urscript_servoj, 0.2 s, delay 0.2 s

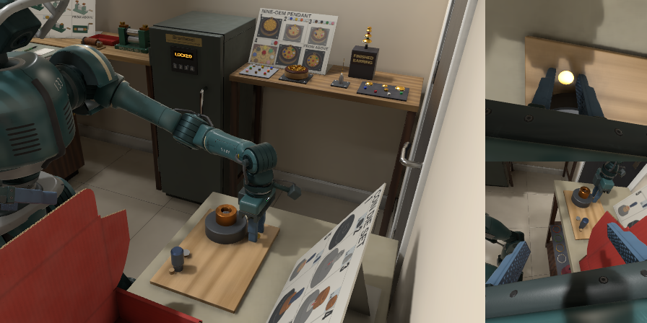R joints 7 53 32 138 -63 88 -48, 299 -215 264, 27 81 -51, 91 -4 42, 110. L joints 62 17 -49 64 -129 102 31, 580 156 22, 1 -1 -100, -3 -100 1, 30. Torso joints 382. Camera 865 -624 700, -34 80 -50, 92 40 3
servoj([0.1242, 0.9207, 0.5572, 2.4108, -1.1070, 1.5416, -0.8433]) # right
rq_move(0) # right
servoj([1.0756, 0.2896, -0.8588, 1.1109, -2.2549, 1.7822, 0.5334]) # left
rq_move(186) # left
set_torso([0.382])

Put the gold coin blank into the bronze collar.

servoj([0.1260, 0.9221, 0.5550, 2.4075, -1.1065, 1.5413, -0.8443]) # right
servoj([1.0701, 0.2877, -0.8570, 1.0999, -2.2494, 1.7743, 0.5271]) # left
rq_move(212) # left
